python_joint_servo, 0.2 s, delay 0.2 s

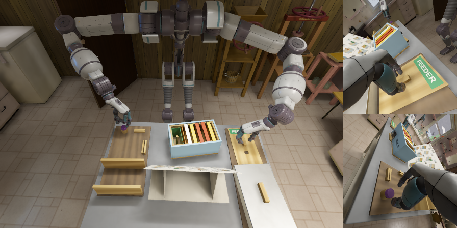R joints 128 89 -137 126 72 -25 -31, 519 -370 97, 32 -14 -94, 42 91 1, 21, tips 29 25 154, 30 91 155, 8 42 102. L joints 84 69 -83 95 115 -58 -79, 618 372 61, 5 2 -100, -1 100 2, 31, tips 21 -32 153, 30 -84 155, 6 -84 154. Torso joints 501. Base. Camera 1238 -70 954, -68 0 -73, 1 100 0
right.servo_j([2.238, 1.552, -2.389, 2.202, 1.258, -0.436, -0.535])
right.gripper.move(0.021)
right.move_thumb(0.029, 0.025, 0.154)
right.move_index(0.030, 0.091, 0.155)
right.move_middle(0.008, 0.042, 0.102)
left.servo_j([1.459, 1.202, -1.451, 1.661, 2.000, -1.010, -1.374])
left.gripper.move(0.031)
left.move_thumb(0.021, -0.032, 0.153)
left.move_index(0.030, -0.084, 0.155)
left.move_middle(0.006, -0.084, 0.154)
torso.move(0.501)
base.move(0.000, 0.000, 0.000)

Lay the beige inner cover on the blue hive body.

right.move_index(0.029, 0.092, 0.155)
left.servo_j([1.427, 1.187, -1.451, 1.640, 1.995, -0.986, -1.396])
left.move_thumb(0.022, -0.032, 0.153)
left.move_index(0.030, -0.083, 0.155)
